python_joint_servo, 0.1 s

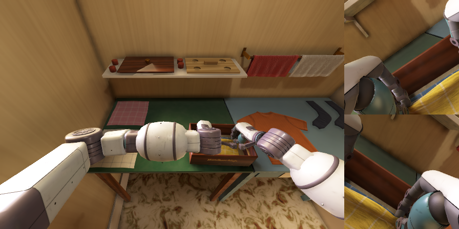R joints 18 59 -16 127 22 -61 48, 584 -341 80, 15 0 -99, 99 -2 15, 0, tips 22 54 150, 30 70 153, 6 67 152. L joints 77 16 -87 112 10 -94 85, 596 -162 81, 16 -1 -99, -99 6 -16, 0, tips 22 -49 153, 33 -63 155, 6 -59 154. Torso joints 494. Base. Head 0 46. Camera 187 0 682, 70 0 -72, 0 -100 0
right.servo_j([0.318, 1.035, -0.283, 2.221, 0.386, -1.062, 0.838])
right.gripper.move(0.000)
right.move_thumb(0.022, 0.054, 0.150)
right.move_index(0.030, 0.070, 0.153)
right.move_middle(0.006, 0.067, 0.152)
left.servo_j([1.336, 0.280, -1.514, 1.952, 0.182, -1.638, 1.489])
left.gripper.move(0.000)
left.move_thumb(0.022, -0.049, 0.153)
left.move_index(0.033, -0.063, 0.155)
left.move_middle(0.006, -0.059, 0.154)
torso.move(0.494)
base.move(0.000, 0.000, 0.000)
head.move(-0.002, 0.798)

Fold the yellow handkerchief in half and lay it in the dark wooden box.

right.servo_j([0.329, 1.068, -0.267, 2.256, 0.433, -1.103, 0.846])
right.move_thumb(0.024, 0.069, 0.144)
right.move_index(0.029, 0.057, 0.148)
right.move_middle(0.006, 0.064, 0.151)
left.servo_j([1.354, 0.276, -1.494, 1.983, 0.223, -1.680, 1.479])
left.move_thumb(0.025, -0.073, 0.143)
left.move_index(0.029, -0.047, 0.147)
left.move_middle(0.007, -0.052, 0.150)
